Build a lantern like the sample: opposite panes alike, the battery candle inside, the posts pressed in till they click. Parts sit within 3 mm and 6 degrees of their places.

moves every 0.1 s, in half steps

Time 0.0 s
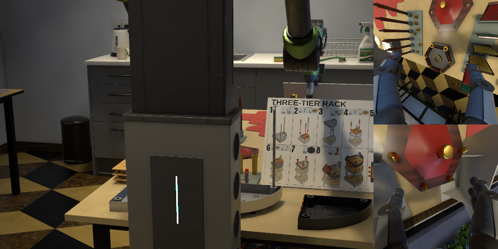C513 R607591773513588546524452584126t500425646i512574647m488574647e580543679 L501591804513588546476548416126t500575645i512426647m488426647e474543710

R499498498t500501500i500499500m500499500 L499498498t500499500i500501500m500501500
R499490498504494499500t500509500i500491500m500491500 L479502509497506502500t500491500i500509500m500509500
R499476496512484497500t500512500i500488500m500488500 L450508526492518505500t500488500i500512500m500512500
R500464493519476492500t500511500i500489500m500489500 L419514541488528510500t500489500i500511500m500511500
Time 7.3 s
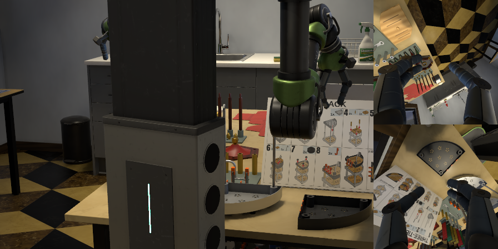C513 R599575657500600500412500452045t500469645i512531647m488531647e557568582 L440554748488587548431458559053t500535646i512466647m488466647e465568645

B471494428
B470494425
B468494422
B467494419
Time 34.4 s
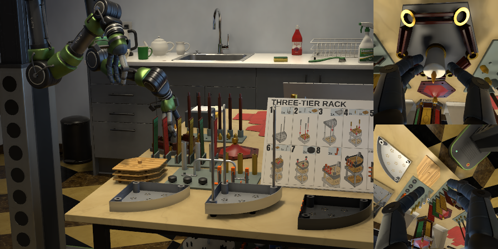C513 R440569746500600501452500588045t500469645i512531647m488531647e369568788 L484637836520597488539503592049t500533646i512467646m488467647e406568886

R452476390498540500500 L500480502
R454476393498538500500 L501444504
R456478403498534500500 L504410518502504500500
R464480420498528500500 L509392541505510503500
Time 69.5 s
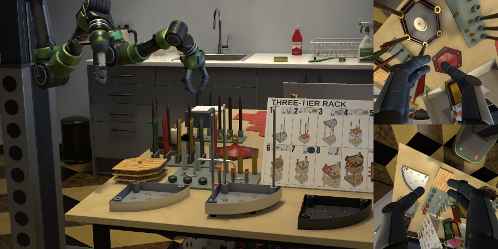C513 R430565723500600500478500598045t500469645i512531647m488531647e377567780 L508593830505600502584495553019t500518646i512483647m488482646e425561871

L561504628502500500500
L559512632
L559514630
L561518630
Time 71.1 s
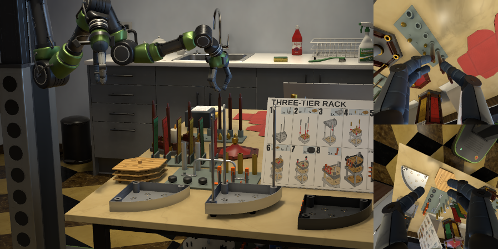C513 R430565723500600500478500598045t500469645i512531647m488531647e377567780 L533600879505600503584494553019t500518646i512483647m488482646e432562887

L502552508
L501582504
L498602502
L498608500
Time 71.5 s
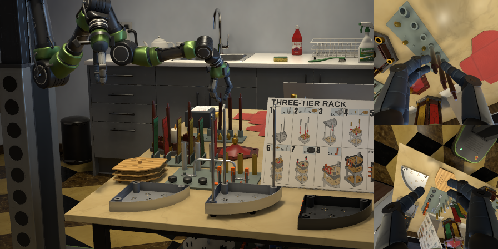C513 R430565723500600500478500598045t500469645i512531647m488531647e377567780 L533613880505600503584495553019t500518646i512483647m488482646e431562887

L496598501
L496584501
L498558500
L498538500t500495500i500504500m500504500
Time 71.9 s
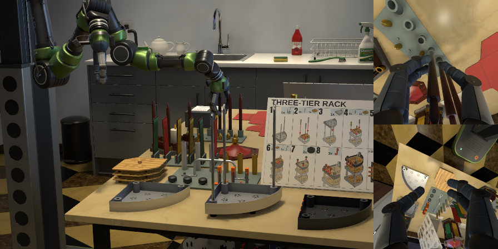C513 R430565723500600500478500598045t500469645i512531647m488531647e377567780 L533627880505600503584495553019t500518646i512483647m488482646e431562887

Li500505500m500505500
L498508500t500494500i500505500
L498504500t500499500i500501500m500501500
Lt500497498i500502499m500502499
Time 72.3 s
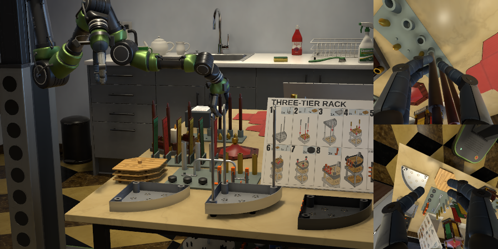C513 R430565723500600500478500598045t500469645i512531647m488531647e377567780 L533628880505600503584494553010t500513646i512486647m488485647e431562887

Lt500493496i500506497m500506497
Lt500489494i500509496m500509496
Lt500491496
L498500502i500509497
L497484503
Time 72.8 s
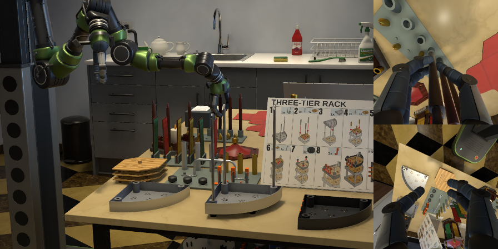C513 R430565723500600500478500598045t500469645i512531647m488531647e377567780 L533628880505600503584495553003t500508642i512487646m488488645e432562887

L497462503
L498434502t500495498i500507497m500505498
L498420502t500497499i500506498m500504499
L498436500
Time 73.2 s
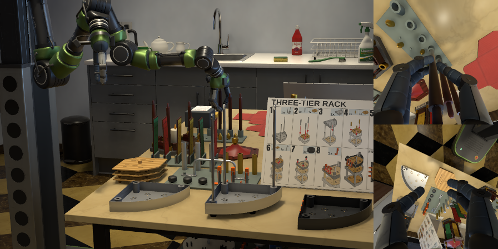C513 R430565723500600500478500598045t500469645i512531647m488531647e377567780 L533622880505600503584494553003t500508643i512488646m488488645e431562887

L496462501t500495498
Lt500496498i500505498m500503499
Li500506498
hold
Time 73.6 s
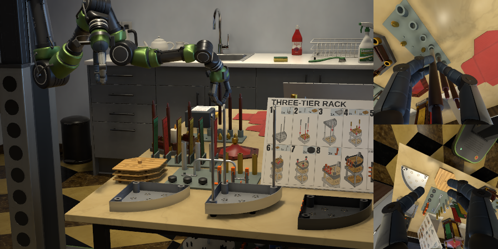C513 R430565723500600500478500598045t500469645i512531647m488531647e377567780 L533616880505600503584494553003t500509643i512488646m488489645e430562887

hold
L464496487
L429492473
L395490457
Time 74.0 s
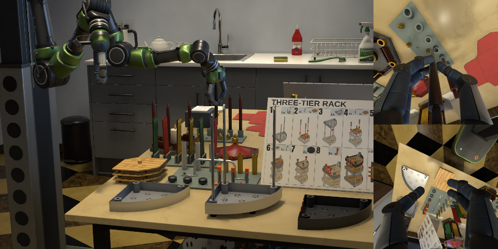C513 R430565723500600500478500598045t500469645i512531647m488531647e377567780 L527615877505600503584494553003t500509643i512488646m488489645e427564887

L381488452
L376488447t500494498i500507497m500504499
L376486447502500500500t500493497i500508497m500505498
L376488445t500492497m500506498
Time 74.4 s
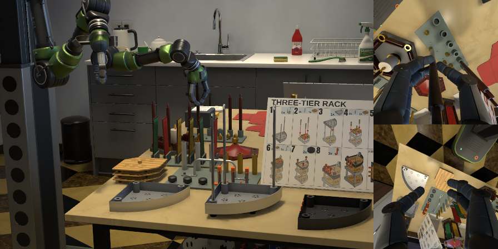C513 R430565723500600500478500598045t500469645i512531647m488531647e377567780 L509613869506600503584493553003t500508643i512488646m488489646e411567889

L376490445
L375494443t500492496i500509496m500506498
L375498441
L379506442502500500500
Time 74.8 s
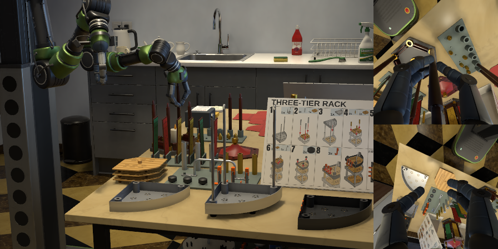C513 R430565723500600500478500598045t500469645i512531647m488531647e377567780 L487612859506600504584493553002t500508643i512489646m488489646e398568894

L386512447
L409522456
L434528469
L461528482
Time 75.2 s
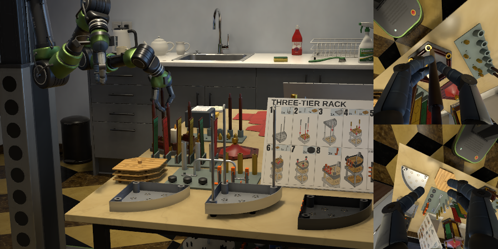C513 R430565723500600500478500598045t500469645i512531647m488531647e377567780 L472616852507600505584491553002t500508643i512489646m488489646e393568900

L480524492t500495499i500506498m500503499
L491520498
L496514501
L498510500t500494498m500504499
